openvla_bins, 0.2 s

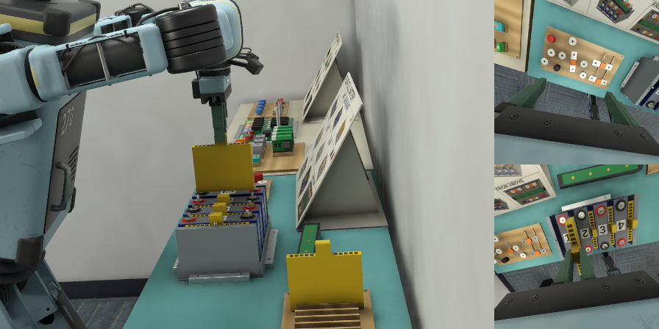R -53 -61 1547, 9 96 26, -9 27 -96, 13. L -58 -111 1841, 8 96 27, 1 27 -96, 110. Base. Camera 572, -9 -96 -26

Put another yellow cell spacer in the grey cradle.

129 136 131 128 128 128 21 128 128 128 128 128 128 255 128 128 128
